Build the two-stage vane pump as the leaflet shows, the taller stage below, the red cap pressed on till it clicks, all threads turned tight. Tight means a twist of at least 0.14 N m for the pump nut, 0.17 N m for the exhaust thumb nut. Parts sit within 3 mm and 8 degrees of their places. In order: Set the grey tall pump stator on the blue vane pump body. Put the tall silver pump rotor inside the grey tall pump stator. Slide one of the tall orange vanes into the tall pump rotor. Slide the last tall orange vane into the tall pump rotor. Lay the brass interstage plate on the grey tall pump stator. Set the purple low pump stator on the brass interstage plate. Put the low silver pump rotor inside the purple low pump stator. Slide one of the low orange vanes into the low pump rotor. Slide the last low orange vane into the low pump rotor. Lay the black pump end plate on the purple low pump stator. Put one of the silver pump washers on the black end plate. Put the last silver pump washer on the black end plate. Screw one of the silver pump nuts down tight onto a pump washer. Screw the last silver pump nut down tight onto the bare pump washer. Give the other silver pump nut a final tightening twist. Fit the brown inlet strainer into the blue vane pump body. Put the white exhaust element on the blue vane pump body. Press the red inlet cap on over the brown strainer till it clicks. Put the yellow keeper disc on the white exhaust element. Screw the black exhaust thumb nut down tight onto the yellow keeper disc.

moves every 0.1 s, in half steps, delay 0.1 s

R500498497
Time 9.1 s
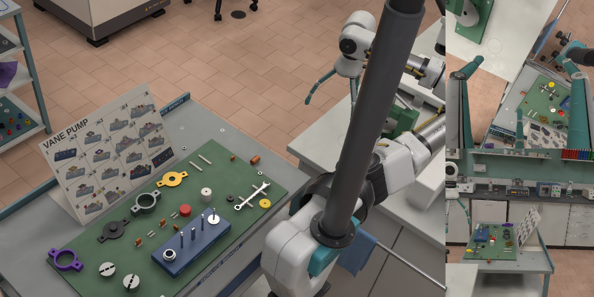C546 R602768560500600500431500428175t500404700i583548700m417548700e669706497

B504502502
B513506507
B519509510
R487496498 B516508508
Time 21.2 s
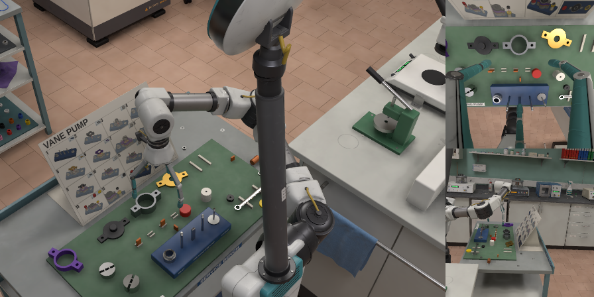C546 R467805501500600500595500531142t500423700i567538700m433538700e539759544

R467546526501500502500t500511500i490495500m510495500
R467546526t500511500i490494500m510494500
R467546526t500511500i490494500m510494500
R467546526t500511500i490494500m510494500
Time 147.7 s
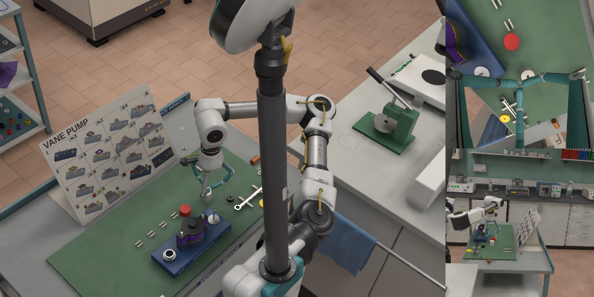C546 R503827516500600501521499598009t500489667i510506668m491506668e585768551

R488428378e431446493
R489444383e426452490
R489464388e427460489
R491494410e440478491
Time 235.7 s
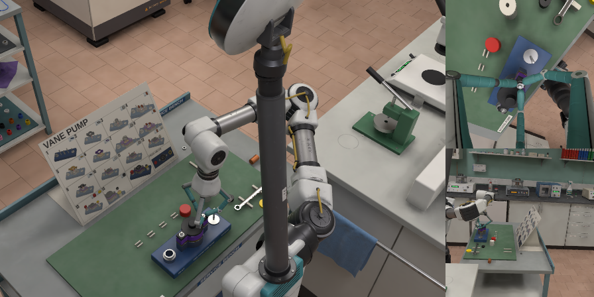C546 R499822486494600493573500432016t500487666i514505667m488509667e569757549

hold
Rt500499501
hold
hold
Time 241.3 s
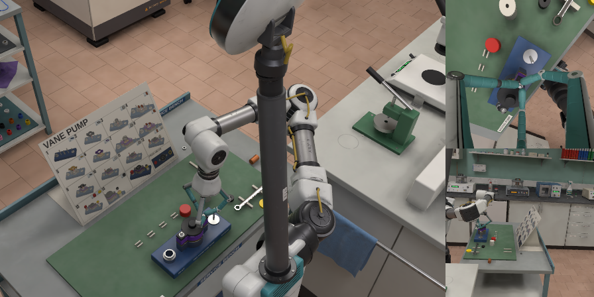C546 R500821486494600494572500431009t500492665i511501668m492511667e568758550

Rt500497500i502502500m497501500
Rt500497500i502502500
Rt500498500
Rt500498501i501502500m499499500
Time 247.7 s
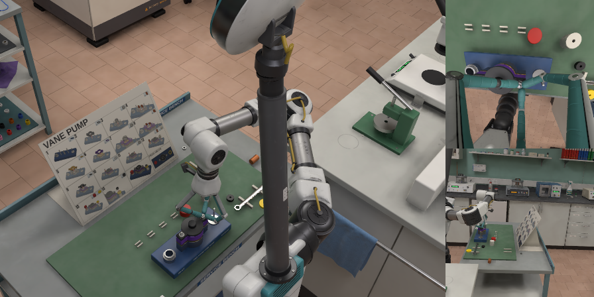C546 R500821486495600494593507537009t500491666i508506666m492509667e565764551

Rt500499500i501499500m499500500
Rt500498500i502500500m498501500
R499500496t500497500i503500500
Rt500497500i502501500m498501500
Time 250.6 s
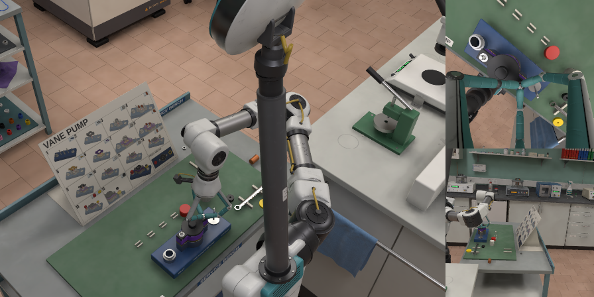C546 R499822486494600494555509583007t500492664i509505667m490506667e564767551

R500500497499518498500t500514492i478489484m522487483
R500500497499522498500
R500500497499524498500
R500500497499526498500
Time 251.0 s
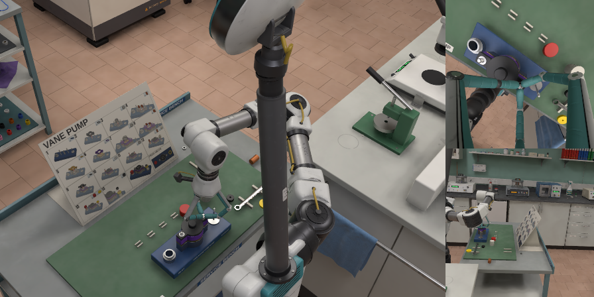C546 R499822486494600493562509578007t500492664i509505667m490506667e565767551

R500500497500528497500
R500500497500528497500t500513493
R500500497499526498500e509494498
R499500498499526498500
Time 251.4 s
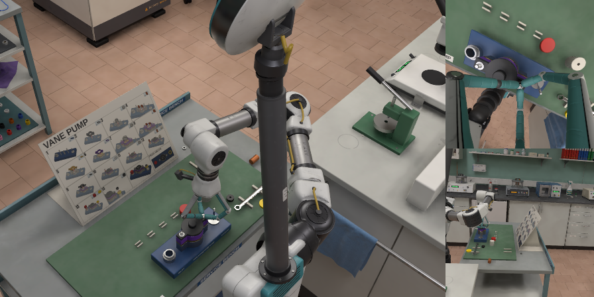C546 R500822486494600494573508568007t500492664i510505667m491506667e565766551

R499500498499526498500
R499500498499528498500t500513493i477490483
R499500498499528498500
R499500498499528498500
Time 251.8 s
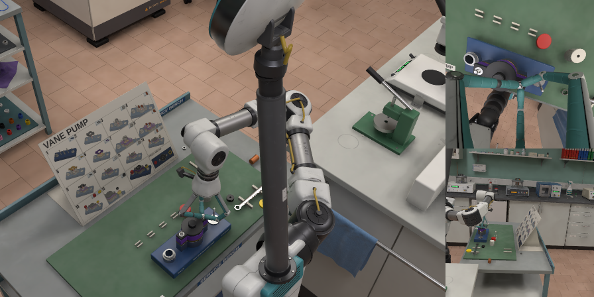C546 R499822486494600494583508556008t500492665i511504667m491507667e565765551

R499500498499526498500t500513494i475491483m521485483
R499500498499520498500
hold
Ri474493482m521483482
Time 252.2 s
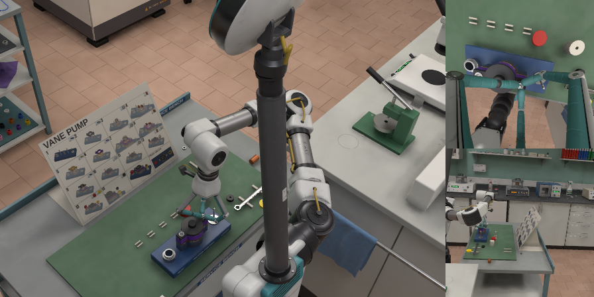C546 R499822486494600494588508547009t500492665i511504667m492508667e565765551

hold
hold
R500500497499510498500
R500500497499518498500
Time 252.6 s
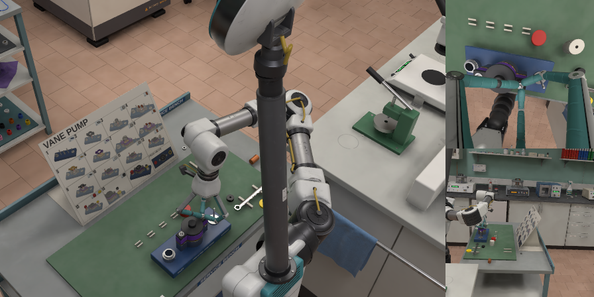C546 R499822486494600494589508546009t500492665i511504667m492508667e566764551

R500500497499524498500t500512495i473494481m520482482
R500500497499528498500
R500500497499528498500
R500500497499528498500
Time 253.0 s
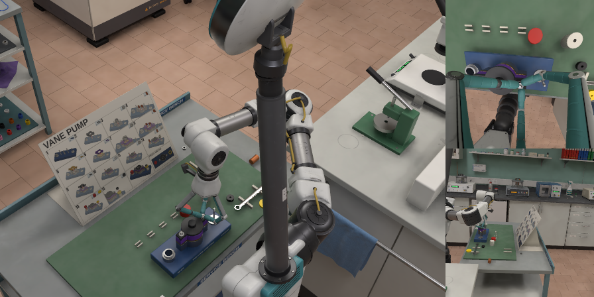C546 R499822486494600494594508535009t500492665i511504667m492509667e566764551

R500500497499520498500i472495480m520481481
hold
Rt500511496i471496481m519479481
hold
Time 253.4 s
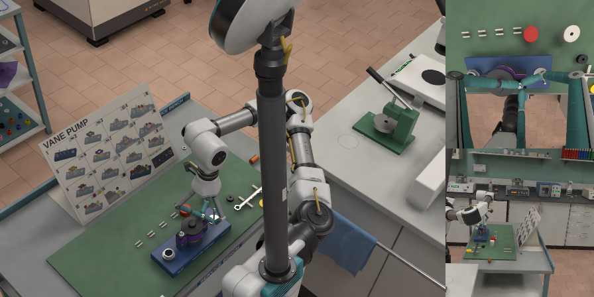C546 R499822486494600494596508525009t500492665i512503667m492509667e566764551

Ri471497480
hold
R500500497499506498500
R500500497499512498500i470498480m519478481
R499500498499516498500e510496499
R499500498500518497500
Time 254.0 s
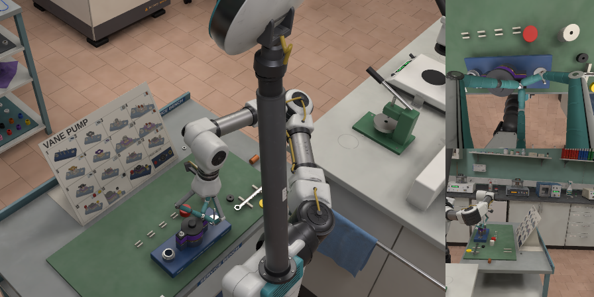C546 R499822486494600493597507523009t500492665i511503667m492509668e566764551

R500500497500520497500t500510497i470498479m519477480
R499500496499520498500
R499502496499518498500
hold
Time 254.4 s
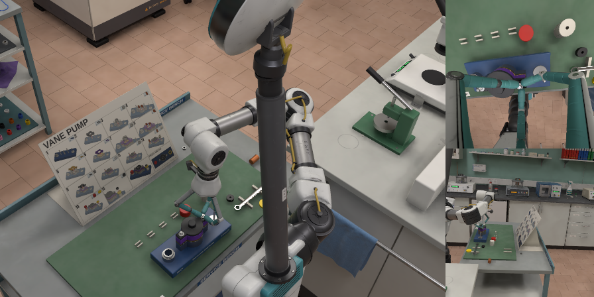C546 R499822486494600494599507513009t500492665i511504667m491509668e566762551

Rt500510497i470499479m519476478
hold
hold
Rt500507498i478495485m518485484
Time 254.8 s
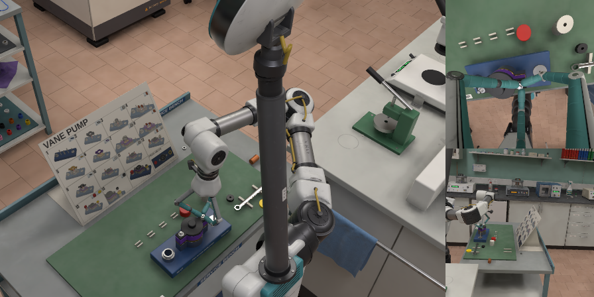C546 R499822486494600493599506509009t500492665i510504667m491510668e566762551

Rt500502500i492500496m506493496
Rt500499500i501500500m500500501
Ri501501500m499501500
Rt500497500i502501500m498501500
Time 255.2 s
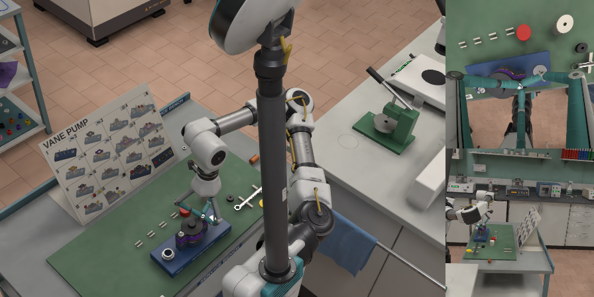C546 R499822486494600493599506509010t500491665i510503667m491510669e566762551

Ri502502500m497501500
Rt500497500i502501500m498501500
R500498497
R500496497t500499500
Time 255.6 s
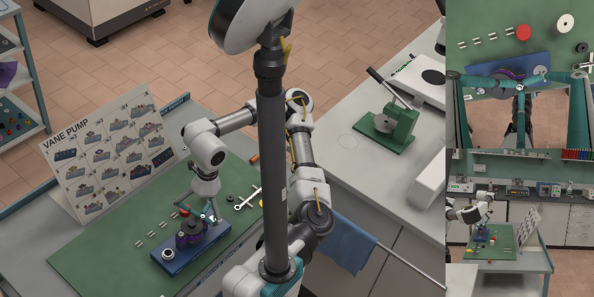C546 R499822486495600493599506509016t500488665i513505667m488511668e566762551

R500490497t500500501i500501500m500499500
R500484497t500499501
Rt500499501m499497499
Rt500499501i500501500
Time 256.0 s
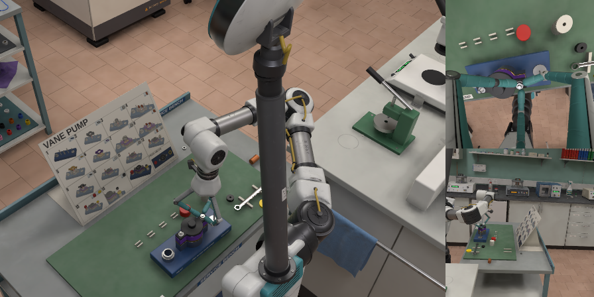C546 R499821486495600494599506509016t500487666i513506667m488510668e566762551

Rt500499501
Rt500499501m500499500
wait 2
Rt500498501i501502501m499501500
hold
R500486497t500496500i503502500m496502500
R499464498m497501500
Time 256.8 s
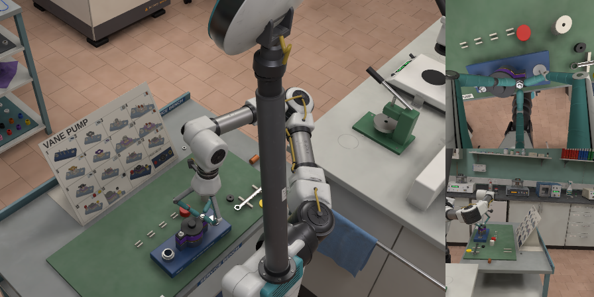C546 R499820486495600493599506509020t500484668i514508668m486508668e566762551

R498454520500490500500i502501500
R497460555503474500500
R494478592502456499500
R494498619503442497500e557538509
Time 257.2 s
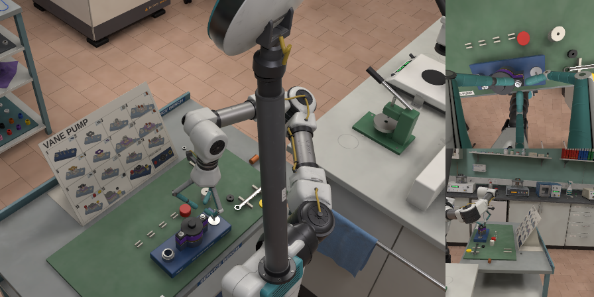C546 R499815491495600494598506516025t500481667i516509668m484509668e568761550

R493514630503436497500e559540507
R492522636504432499500e554534504
R491528637506430500500
R489530638506430500500
